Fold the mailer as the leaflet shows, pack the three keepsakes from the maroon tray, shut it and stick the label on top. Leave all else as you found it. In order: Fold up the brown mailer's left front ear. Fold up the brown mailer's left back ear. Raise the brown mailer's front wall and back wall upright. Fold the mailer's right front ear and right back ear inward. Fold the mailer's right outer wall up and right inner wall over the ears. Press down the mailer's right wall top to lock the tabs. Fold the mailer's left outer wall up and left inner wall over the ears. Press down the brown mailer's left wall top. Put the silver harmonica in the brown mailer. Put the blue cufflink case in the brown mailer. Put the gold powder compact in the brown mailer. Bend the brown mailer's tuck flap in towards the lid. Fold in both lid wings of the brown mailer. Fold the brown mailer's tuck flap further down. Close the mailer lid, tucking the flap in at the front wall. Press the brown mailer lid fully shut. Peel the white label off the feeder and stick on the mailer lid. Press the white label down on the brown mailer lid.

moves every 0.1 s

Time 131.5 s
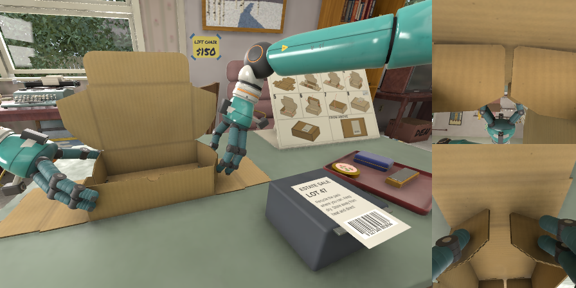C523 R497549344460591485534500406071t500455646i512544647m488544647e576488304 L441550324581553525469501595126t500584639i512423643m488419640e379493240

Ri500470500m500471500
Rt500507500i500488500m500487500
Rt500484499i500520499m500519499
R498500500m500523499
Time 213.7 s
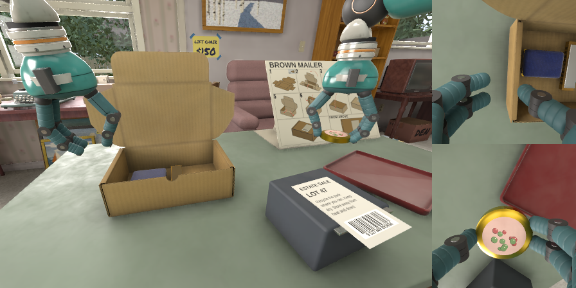C523 R562533343500600500590500456051t500465645i512533646m488533647e611464287 L442532322505598519597490522028t500523645i512478646m488478646e388467257

R440490497500528500500 L520521506499500507500t500495499i500504499m500505499
R438495496500530500500 L513524504499500506500t500500501i500500501m500501500
R436499496500531500500 L508524502499499504500t500496499i500503499m500503499
R436501496500530500500 L503521501500499502500t500499501i500502501m500501501
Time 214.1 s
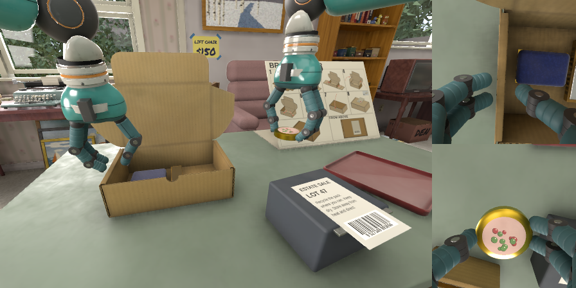C523 R531531341500600500558500419051t500465645i512533646m488533647e596467298 L448543324496599517597500523022t500520645i512480646m488481646e397471263

R436501496501528500500t500515497i500489498m500488498 L500517500500500501500t500497500i500502500m500502500
R436502495501524500500 L500515499t500493498i500506499m500506499
R438504495501519500500e450505515 L500512500t500499500i500501500m500501500
R444509495500513500500e452506511 L500506500t500496499i500504499m500504499
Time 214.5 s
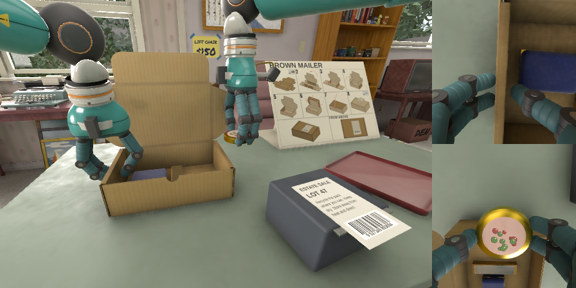C523 R504532339500600500529500404051t500465645i512533646m488533647e575471306 L448549324496599517597500523015t500516644i512484646m488484646e398475264

R451514495500508501500e457509507 Lt500492497i500507498m500507498
R461522496500504501500 Lt500488496i500509497m500510497
R472527497
R483530497 L500500500t500492497i500507498m500508498
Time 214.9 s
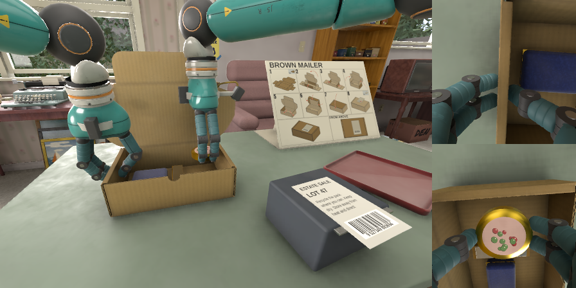C523 R488542337500600500523500403051t500465645i512533646m488533647e558476308 L448549324496599517597500523006t500510643i512488645m488488645e398475264

R491531497 Lt500492497i500508498m500508497
R496528499
R499524499 Lt500491496m500508497
R500518500 Lm500509497
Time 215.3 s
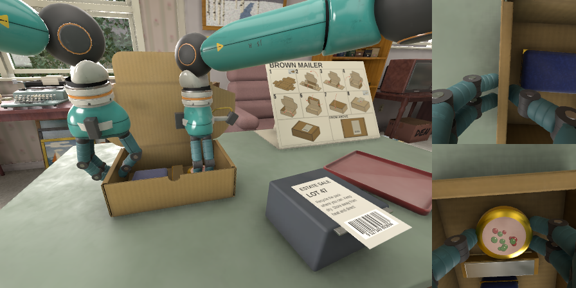C523 R486554337500600500523500403051t500465645i512533646m488533647e555483307 L448549324496599517597500523005t500511643i512488645m488489645e398475264

R500512500t500511498i500491498m500491498
Rt500504500i500497500m500497500
R501501500t500499500i500501500m500501500
Rt500498500i500502500m500502500
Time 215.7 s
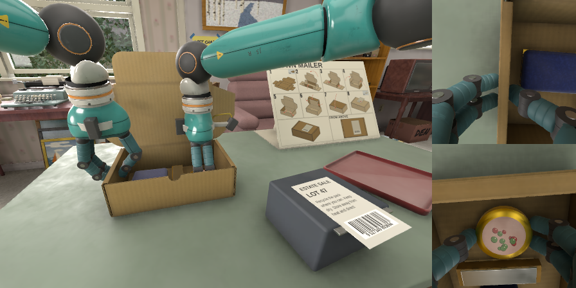C523 R486556337499600500524500403054t500463645i512535647m488534647e554484307 L448549324496599517597500523005t500511643i512488645m488489646e398475264

Rt500497500i500503500m500503500
Rt500496500i500504500m500504500
Rm500504500
Rt500497500
R500499500t500498500
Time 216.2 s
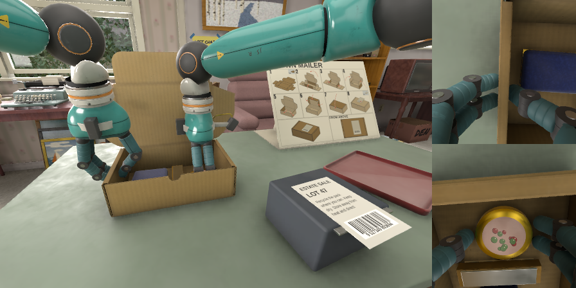C523 R487556337499600500524500403062t500459645i512538647m488538647e554484307 L448549324496599517597500523005t500511643i512488645m488489646e398475264

R500491500t500498500
R499481500t500500499i500501500m500501500
R499474501t500501500m500501500
R500472500
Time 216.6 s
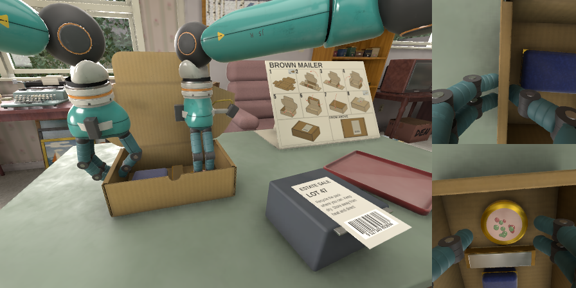C523 R486547337499600500524500403063t500459645i512539647m488539647e555481308 L448549324496599517597500523005t500511643i512488645m488489646e398475264

R500470500
R500470500
R499473500 L499500495
R499477500 L498500490
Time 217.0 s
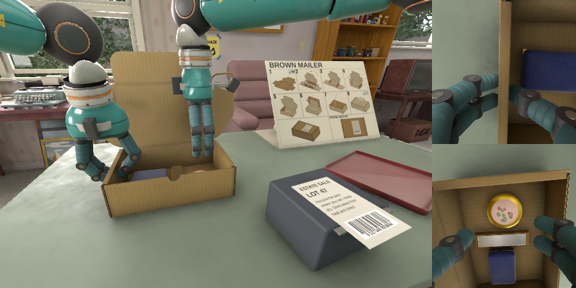C523 R486535337500600500524500403063t500459645i512539647m488539647e556474308 L448549323496598517597500523005t500511643i512488645m488489646e397475263

R498475496502500500500t500504500i500497500m500497500 L498500487500499500500
R496472491505500501500t500503500 L498500486
R495467487506500501500t500504500i500496500m500496500 L497500485500499500500
R494461485507499501500 L497500486
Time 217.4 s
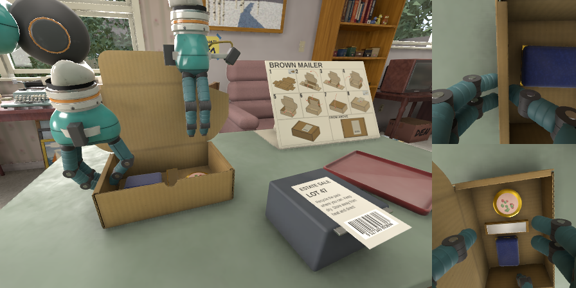C523 R485521332498600508524508403056t500463645i512536647m488536647e558467309 L447549317496598517597500525005t500511643i512488646m488490645e393474261

R492455482508499502500t500504500i500497500m500497500 L498500487
R492452482508499502500t500502500 L498500488500499500500
R490453487509499502500t500504499i500496499m500496499 L499500493
R488456494510500501500t500502500i500498500m500498500 Lt500490496i500509497m500507498
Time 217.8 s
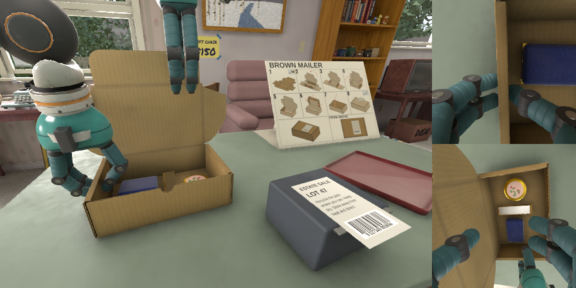C523 R481501326495597522525522406049t500466645i512533646m488533646e559456308 L446549313495598517597500526005t500511644i512488646m488490645e391474259

R487461505510501500500t500504500i500497500m500497500
R484466515510500500500t500500501i500500501m500500501
R483473523510500499500t500499500
R483478528510501499500i500501500m500501500
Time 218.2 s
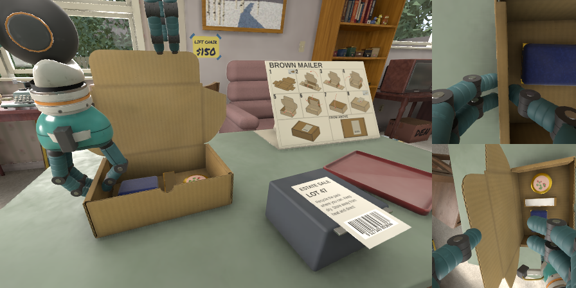C523 R474487334496593536524536410048t500467645i512532647m488532647e551447306 L446549313495598517597500526005t500511644i512488646m488490646e391474259

R485484527509501499500t500499500
R487487524507501499500 L500500500
R493493514504501500500
R498498505
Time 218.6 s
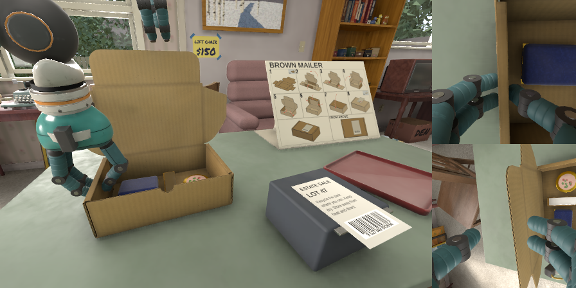C523 R470482342497590544523543413049t500466645i512532647m488533647e544445305 L446549313495598517597500526005t500511644i512488646m488490646e391474259

R500500500501500500500
hold
hold
hold
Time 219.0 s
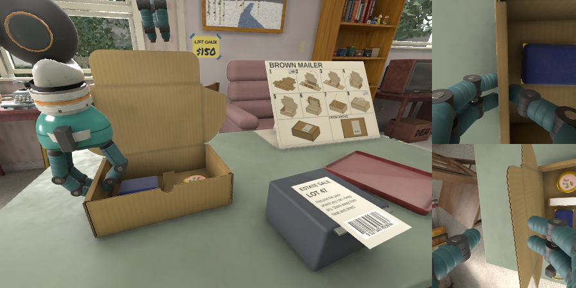C523 R469482342497589545523544413049t500466646i512532647m488533647e544444305 L446549313495598517597500526005t500511644i512488646m488490646e391474259

R500508501500497500500t500502500i500499500m500499500
R499517501501495500500t500506499i500496499m500496499
R499523501501495500500t500505500i500495500m500495500
R498523501501496501500t500502500i500498500m500498500
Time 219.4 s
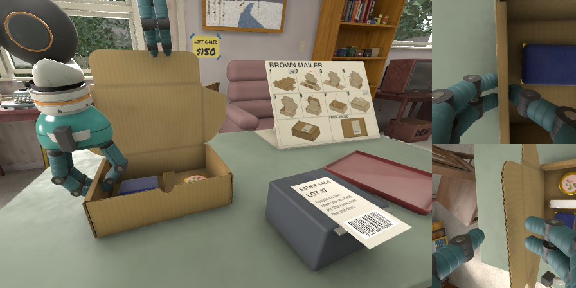C523 R469489342494589545528545415041t500471645i512529646m488529646e546448306 L446549313495598517597500526005t500511644i512488646m488490646e391474259

R499522500t500506499i500495499m500495499
R500517500t500505500i500495500m500495500
R500509500
R500503500t500503501i500497501m500496501
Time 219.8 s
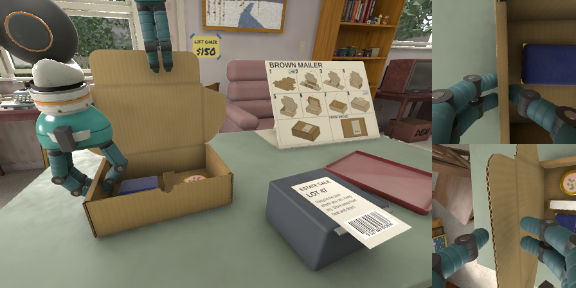C523 R469495342493589546529545416032t500476645i512525646m488525646e547452307 L446549313495598517597500526005t500511644i512488646m488490646e391474259

Rt500504500i500496500m500496500
Rt500505500i500495500m500495500
Rt500505500i500495500m500495500
Rt500505500i500495500m500495500
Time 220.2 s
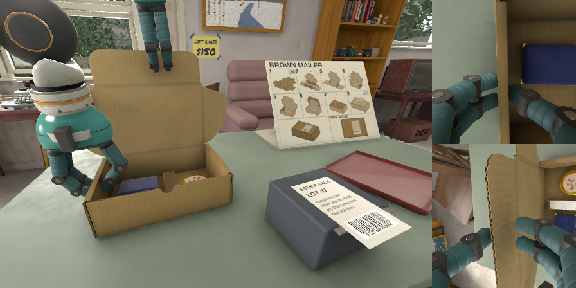C523 R469495342493589546529545416021t500481645i512519647m488519647e547452307 L446549313495598517597500526005t500511644i512488646m488490646e391474259

Rt500505500i500495500m500495500
Rt500505500i500495500m500495500
Rt500505500i500495500m500495500
Rt500505500i500495500m500495500
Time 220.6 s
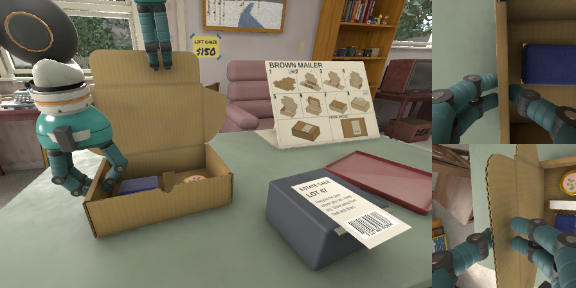C523 R469495342493589546529545416009t500487645i512514647m488513647e547452307 L446549313495598517597500526005t500511644i512488646m488490646e391474259

Rt500505500i500495500m500495500
Rt500505500i500495500m500495500
Rt500499500i500495500m500499500
Rt500499500i500495500
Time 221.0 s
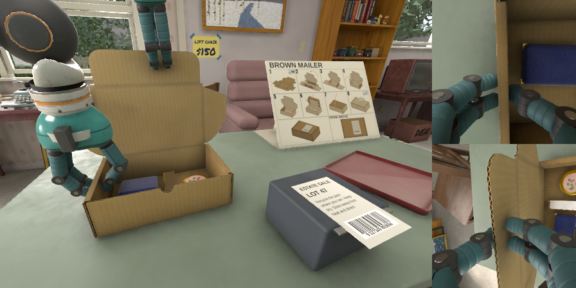C523 R469495342493589545529545416003t500490646i512509647m488511647e547452307 L446549313495598517597500526005t500511644i512488646m488490646e391474259

Rt500506498i500498499m500496499
Rt500512495i500495497m500492497
Rt500516493i500492496m500489496
Rt500513494i500491496
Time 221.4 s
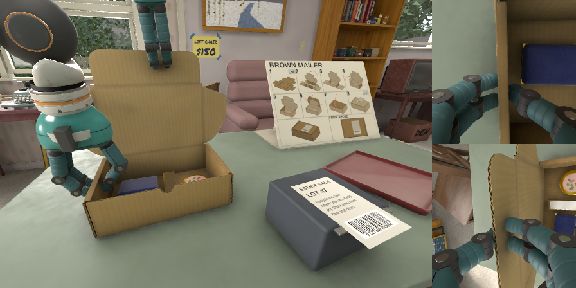C523 R469495342493589545529545416000t500492645i512508647m488510647e547452307 L446549313495598517597500526005t500511644i512488646m488490646e391474259

Rt500513494i500491496m500489495
hold
R499503502497500499500
R499506503495500498500
R499511503500500500500
